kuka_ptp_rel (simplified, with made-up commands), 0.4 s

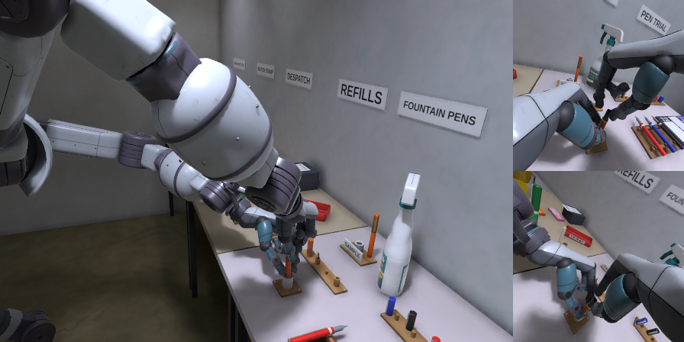R joints 28 133 -39 112 22 11 95, 565 -628 108, 7 1 -100, 99 11 7, 5, tips 19 39 153, 24 75 154, 8 54 92. L joints 104 -16 -91 77 40 -38 103, 557 -613 57, -31 -70 -64, -91 41 -1, 0, tips 23 -44 153, 26 -71 155, 9 -56 78. Torso joints 383. Camera 26 -1035 559, 66 66 -36, 72 -69 3

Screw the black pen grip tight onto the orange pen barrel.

R: PTP_REL {A1 0.10, A2 0.49, A3 0.80, A4 1.98, A5 0.47, A6 -1.78, A7 0.15}
R: GRIP(4.0)
R: SET_thumb({thumb_x 1.8, thumb_y -0.1, thumb_z -0.3})
L: PTP_REL {A1 0.00, A2 0.11, A3 0.03, A4 0.14, A5 -0.03, A6 -0.01, A7 0.03}
